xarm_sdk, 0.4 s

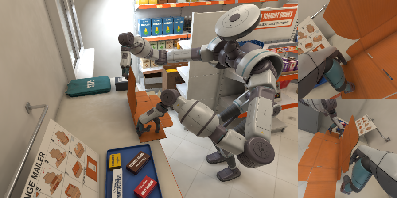R 807 -176 991, -3 -10 -99, 40 91 -11, 29, tips 24 23 133, 25 91 135, 9 55 93. L 766 236 822, 0 0 -100, -100 -1 0, 51, tips 21 -9 153, 22 -107 154, 9 -54 93. Base. Camera 915 999 1509, -18 -84 -52, -97 23 -3
right.set_servo_cartesian([807.3, -176.1, 990.8, -173.8, 0.7, 156.2])
right.set_gripper_position(208)
right.move_thumb(24.3, 23.4, 133.2)
right.move_index(24.6, 91.3, 134.8)
right.move_middle(8.6, 54.6, 93.1)
left.set_servo_cartesian([765.8, 236.3, 822.0, 179.8, -0.2, -89.4])
left.set_gripper_position(366)
left.move_thumb(21.0, -9.2, 153.0)
left.move_index(21.6, -107.2, 153.5)
left.move_middle(8.5, -54.3, 93.1)
base.move(0.0, 0.0, 0.0)

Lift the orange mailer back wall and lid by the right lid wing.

right.set_servo_cartesian([769.7, -173.5, 935.4, -175.0, 0.1, 174.6])
right.set_gripper_position(207)
right.move_thumb(24.6, 23.9, 133.7)
right.move_index(24.7, 91.9, 134.5)
right.move_middle(8.6, 53.8, 92.4)
left.set_servo_cartesian([764.5, 237.1, 803.0, 179.6, 0.1, -89.3])
left.set_gripper_position(400)
left.move_thumb(22.1, -4.4, 153.1)
left.move_index(20.7, -108.2, 154.6)
left.move_middle(8.5, -54.4, 93.4)
base.move(0.1, 0.0, 0.0)
